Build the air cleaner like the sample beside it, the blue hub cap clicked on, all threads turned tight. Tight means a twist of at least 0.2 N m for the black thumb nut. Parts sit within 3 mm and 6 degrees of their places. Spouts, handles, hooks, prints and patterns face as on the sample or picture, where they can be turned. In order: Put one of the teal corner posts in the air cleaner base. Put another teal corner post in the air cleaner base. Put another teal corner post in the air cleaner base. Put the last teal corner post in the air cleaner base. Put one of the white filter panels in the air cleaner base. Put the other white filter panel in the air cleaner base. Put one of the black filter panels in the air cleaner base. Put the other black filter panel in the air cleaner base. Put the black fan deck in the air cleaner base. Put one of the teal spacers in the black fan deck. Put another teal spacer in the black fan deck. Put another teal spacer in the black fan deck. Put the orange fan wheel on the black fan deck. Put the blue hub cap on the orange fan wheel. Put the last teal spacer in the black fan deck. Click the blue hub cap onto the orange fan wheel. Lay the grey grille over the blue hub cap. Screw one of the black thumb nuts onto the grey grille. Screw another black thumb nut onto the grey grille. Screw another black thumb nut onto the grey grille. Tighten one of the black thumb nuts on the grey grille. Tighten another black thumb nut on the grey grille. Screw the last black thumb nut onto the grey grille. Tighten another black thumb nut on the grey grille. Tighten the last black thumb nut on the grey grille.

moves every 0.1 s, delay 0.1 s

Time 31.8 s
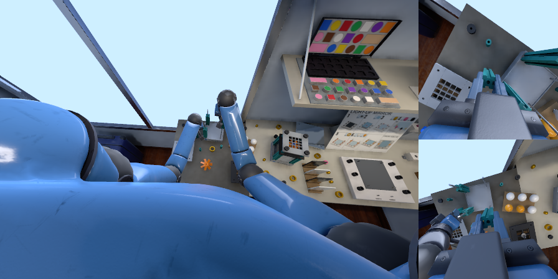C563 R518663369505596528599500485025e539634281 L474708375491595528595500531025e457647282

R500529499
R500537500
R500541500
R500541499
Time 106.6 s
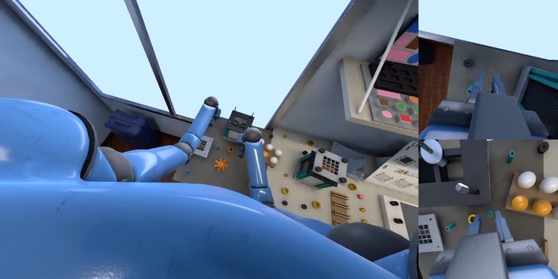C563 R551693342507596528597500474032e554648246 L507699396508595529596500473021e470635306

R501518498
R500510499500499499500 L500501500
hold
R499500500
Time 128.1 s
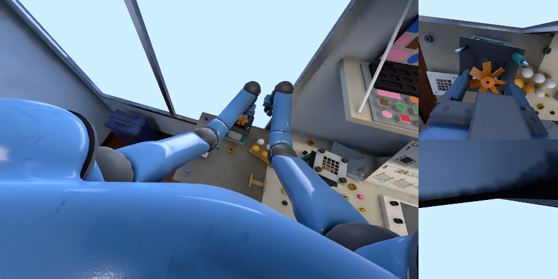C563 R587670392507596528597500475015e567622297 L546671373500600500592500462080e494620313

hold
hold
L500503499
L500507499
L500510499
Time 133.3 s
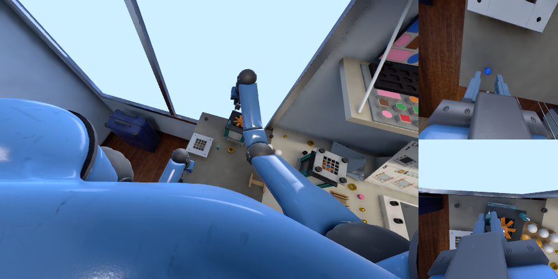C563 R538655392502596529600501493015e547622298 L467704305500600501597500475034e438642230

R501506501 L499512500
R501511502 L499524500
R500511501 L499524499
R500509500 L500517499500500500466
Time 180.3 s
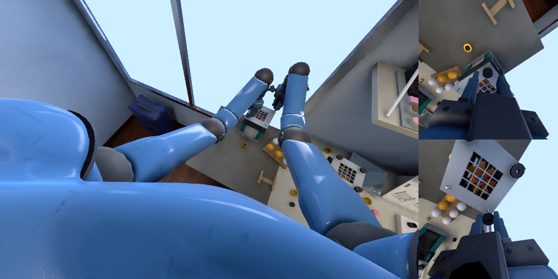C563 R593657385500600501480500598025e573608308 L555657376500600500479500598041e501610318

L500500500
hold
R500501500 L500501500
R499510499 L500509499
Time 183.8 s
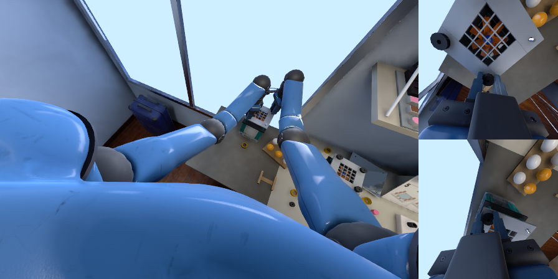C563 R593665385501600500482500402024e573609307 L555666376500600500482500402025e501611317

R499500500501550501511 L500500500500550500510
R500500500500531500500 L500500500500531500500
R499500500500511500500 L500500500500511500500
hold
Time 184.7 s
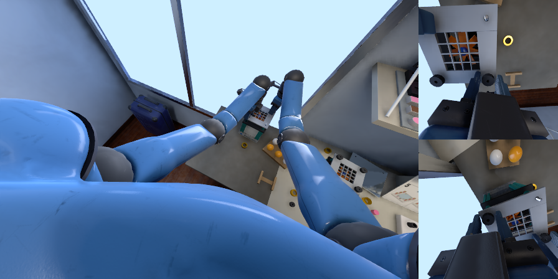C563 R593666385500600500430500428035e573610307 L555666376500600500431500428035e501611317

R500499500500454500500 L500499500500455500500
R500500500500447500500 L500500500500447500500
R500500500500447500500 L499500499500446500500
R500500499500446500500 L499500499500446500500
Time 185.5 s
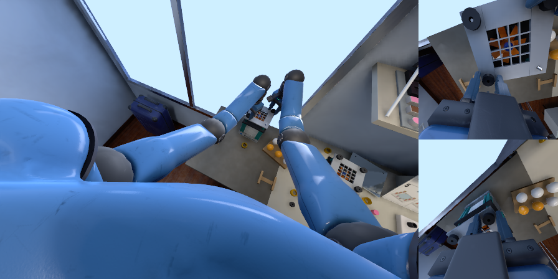C563 R593665385500600500572500431035e573609307 L555666376500600500572500431035e501611317

R500500500500446499500 L500500500501446500500
R500499500500446499500 L500500500500446500500
R500500499500446500500 L500499499500446500500
R500500499500446500500 L499499499500446500500
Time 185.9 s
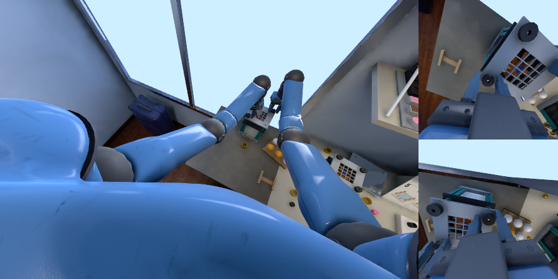C563 R593666385500600500600500506035e573610307 L555665376500600500600500506035e501611317

R500500500500446500500 L499500499500446500500
R500499500500446500500 L500500500500446500500
R500499500500446500500 L500500500501446500500
R500500499500446499500 L500499500501446500500
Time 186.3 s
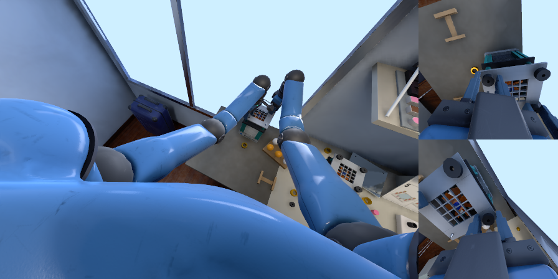C563 R593666385500600500564500577035e573609307 L555666376500600500563500577035e501611317

R499500499500446499500 L500499500500446500500
R499499500500446500500 L500499500500446500500
R500499500500449500500 L500500500500450500500
R500500500500468500500 L500500499500469500500
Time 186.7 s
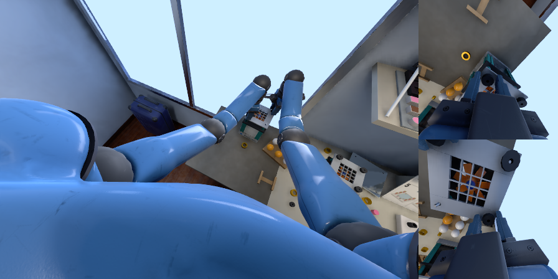C563 R593665385500600500489500599035e573609307 L555666376500600500489500599035e501610317

L500500500500489500500
R500499500
R500499500500500500483 L500499500500500500483
hold
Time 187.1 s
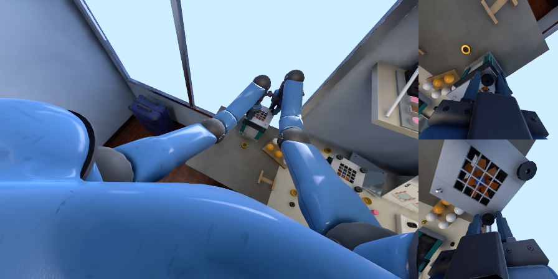C563 R593666385500600500479500598035e573609307 L555666376500600500479500598035e501610317

hold
hold
hold
L499500500
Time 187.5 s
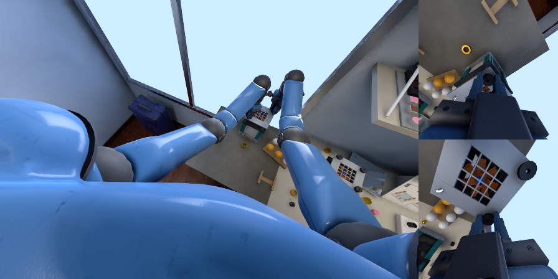C563 R593666385500600500479500598025e573609307 L555665376500600500479500598024e501610317

R500500500500500500504
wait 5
R500500500500523500500 L499500500500523500500
R500500500500546500500 L499500500500546500500
R500500500500553500500 L499500500500553500500
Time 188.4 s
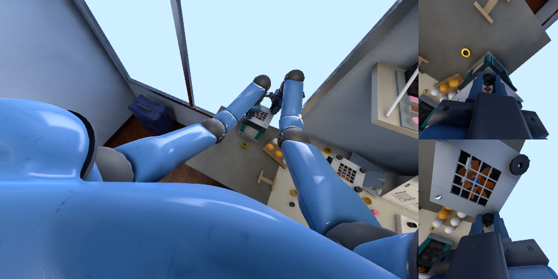C563 R593666385500600500513500599025e573609307 L555665376500600500512500599024e501611317

R500500500500554500500 L499500500500554500500
R500500500500554500500 L499500500500555500500
R500500500500554500500 L499500500500555500500
R500500500500554500500 L499500500500555500500
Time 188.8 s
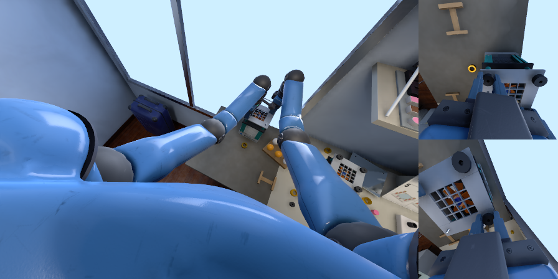C563 R593666385500600500581500558025e573609307 L555666376500600500581500559024e501611317

R500500500500554500500 L499500500500555500500
R500500500500554500500 L499500500499555500500
R499500500500555500500 L499501500499555500500
R499500500500554500500 L499500500500554500500
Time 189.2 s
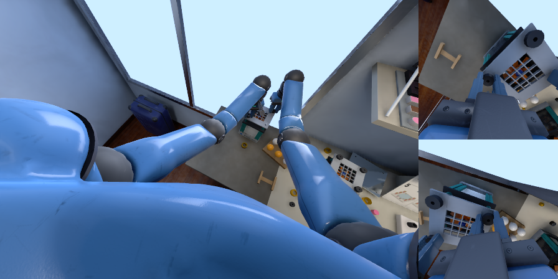C563 R593666385500600500598500479025e573609307 L555666376500600500598500480024e501611317

R499500500500554501500 L499500500500554500500
R500500500500554500500 L499500500500554500500
R500500500500554500500 L499500500500554500500
R500500500501555500500 L499500500500554501500
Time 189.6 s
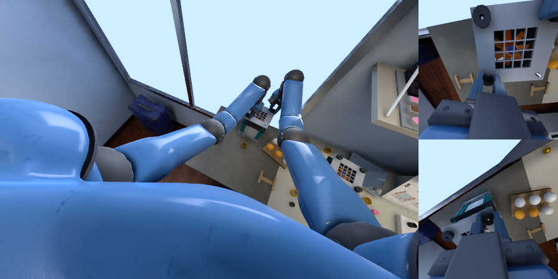C563 R593666385500600500552500414025e573609307 L555666376500600500552500415024e501611317

R500500500501555500500 L499500500500554501500
R499500500500554500500 L499500500500554500500
R499500500500554500500 L499500500500554500500
R499500500501554500500 L499500500500555501500
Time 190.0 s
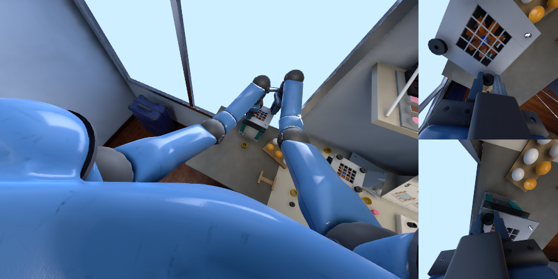C563 R593666385500600500472500404025e573609307 L555666376500600500473500404024e501611317

R499500500501550500510 L499500500500551501511
R500500500500531500500 L499500500500531500500
R500500500500511500500 L499500500500511500500
hold
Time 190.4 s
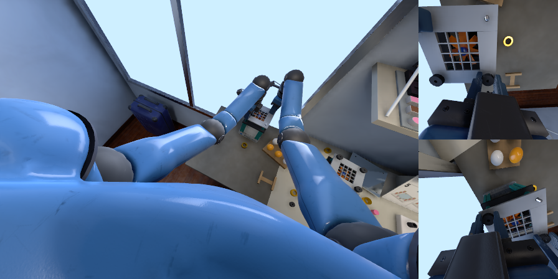C563 R593666385500600500430500428035e573609307 L555666376500600500431500428035e501611317

hold
hold
R500499499
hold
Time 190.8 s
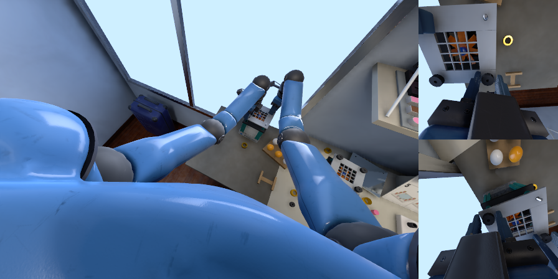C563 R593666385500600500430500428035e573609307 L555666376500600500431500428035e501611317

hold
L501500500
hold
hold
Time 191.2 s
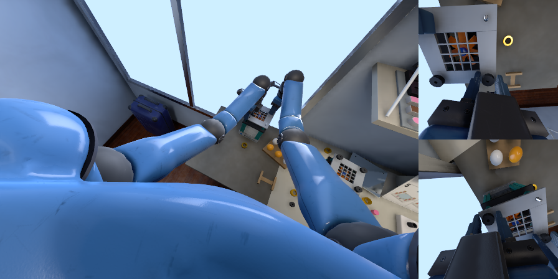C563 R593666385500600500430500428035e573610307 L555666376500600500431500428035e501611317

L500499499
hold
R500499500500488500500 L500500499500488500500
R500499500500466500500 L500500500500466500500
R500500500500451500500 L500500500500451500500
R500500500500447500500 L499499500500446500500
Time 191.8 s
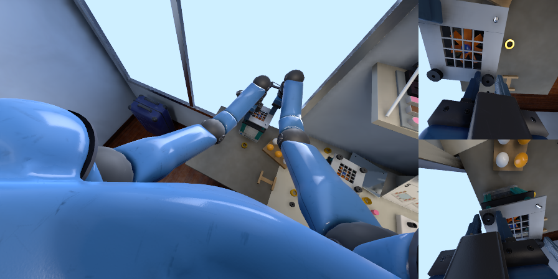C563 R593666385500600500458500409035e573609307 L555666376500600500458500409035e501611317

R500500500500446500500 L499499500500446500500
R500499500500446500500 L500500500500446500500
R499499499500446500500 L500500500500446500500
R499500499500446500500 L500499500500446500500
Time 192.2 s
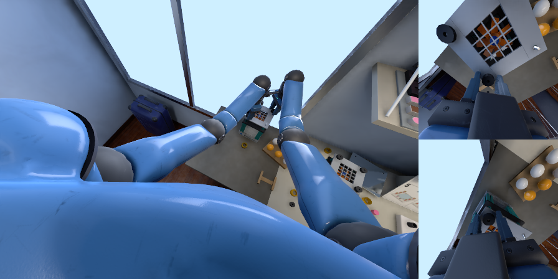C563 R593666385500600501538500408035e573610307 L555666376500600500539500408035e501611317

R500500500500446500500 L500499500500446500500
R500500500500446500500 L500500499500446500500
R500499500500446499500 L500500499500446500500
R500500500500446499500 L500500500500446500500
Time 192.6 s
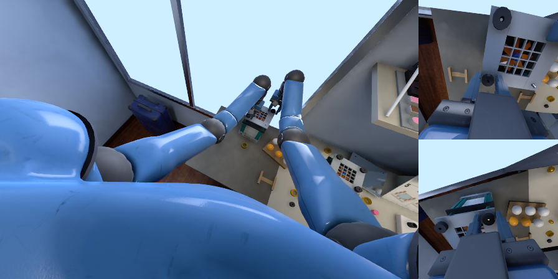C563 R593666385500600501594500465035e573610307 L555666376500600500594500466035e501611317

R500500500500446500500 L500500500500446500500
R500499499500446500500 L500500500500446500500
R500499499500446499500 L500499499500446500500
R500500500500446499500 L500499499501446500500
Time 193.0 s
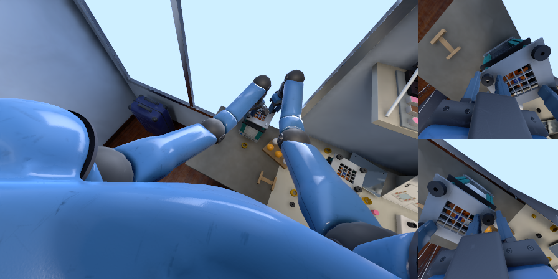C563 R593666385500600501589500545035e573610307 L555666376500600500589500545035e501610317

R499500500500446500500 L499500500501446500500
R500499500500445500500 L499500500500446500500
R500499500500446500500 L500499500500446500500
R500499500500446499500 L500499500500446500500
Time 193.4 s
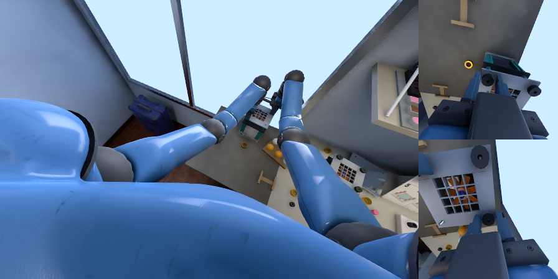C563 R593666385500600501527499596035e573609307 L555666376500600500527500596035e501610317

R500500499500458499500 L500500500500458500500
R500500499500480500500 L500500499500480500500
hold
hold
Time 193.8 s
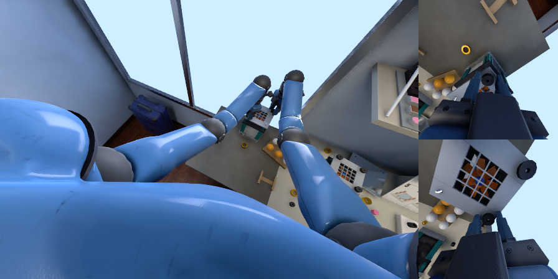C563 R593666385500600500479500598035e573610307 L555666376500600500479500598035e501610317

R500500500500500500483 L500500500500500500483
hold
hold
hold
R499499500
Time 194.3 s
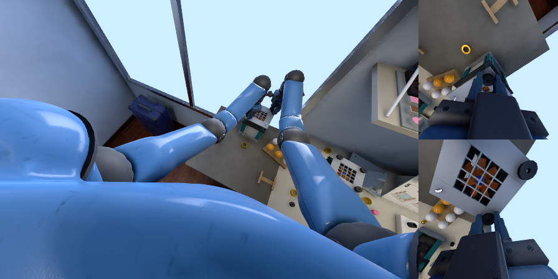C563 R593666385500600500479500598026e573609307 L555666376500600500479500598025e501610317

hold
hold
L500499500500500500504
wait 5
R499499500500523500500 L500499500501523500500
R499499500500546500500 L500499500501546500500
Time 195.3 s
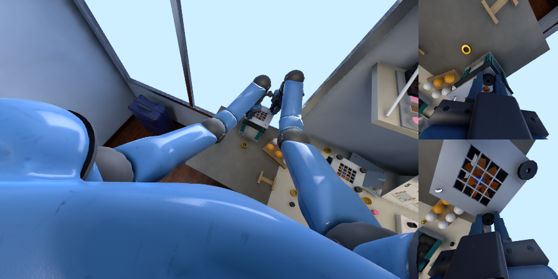C563 R593666385500600500483500599026e573609307 L555666376500600499483501599025e501610317

R499499500500554500500 L499499500500553500500
R499499500500554500500 L499499500500554500500
R499499500500554500500 L499500500500554500500
R499499500500554500500 L500500500499554500500
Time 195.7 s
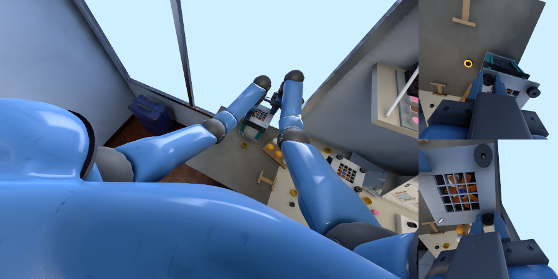C563 R593666385500600500560500580026e573609307 L555666376499600500560500580025e501611317

R500499500500554500500 L500500501499554500500
R500499500500554500500 L500500501500554500500
R499499500501554500500 L500500501500554499500
R499499500501554500500 L500500500500554500500
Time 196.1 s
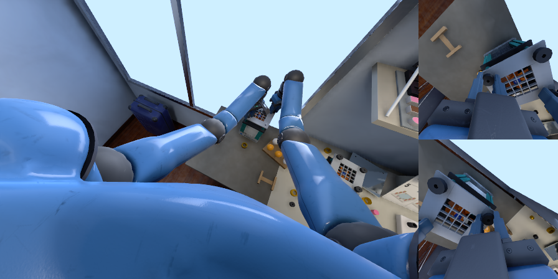C563 R593666385500600500599500511026e573610307 L555666376500600500599500511024e501611317

R499499500500555501500 L500500500500554500500
R500499500500555501500 L500500500500554500504
R500499500500554500500 L500500500500554500500
R500499500501554500500 L500499500500555500500
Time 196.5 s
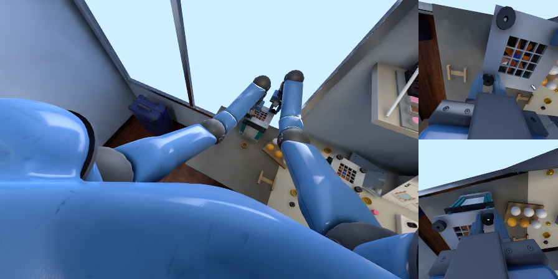C563 R593666385500600500575500434026e573609307 L555666376500600500576500434024e501611317

R500499500501554500500 L501499500500554500500
R500499500501554500500 L501499500500554500500
R500499500501554501500 L501499500500555500500
R500499500501554501500 L501499500500554500500
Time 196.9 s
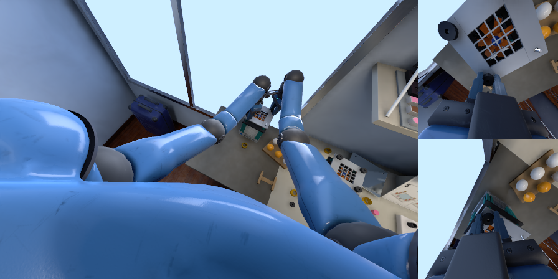C563 R593666385501600500503500400026e573609307 L555666376500600500503500400024e501611317

R500499500501554500500 L501499500500554500500
R500499500500550500510 L501499500500550500511
R500499500500532500509 L501499500500532500500
hold
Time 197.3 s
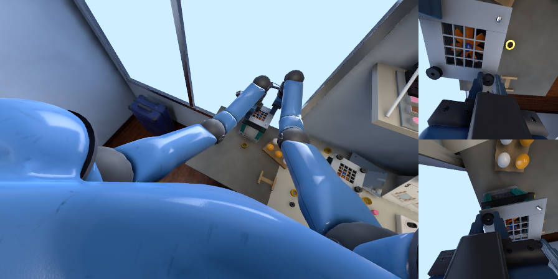C563 R593666385500600500434500425026e573609307 L555666376500600500434500425025e501611317

L500500499
hold
hold
hold
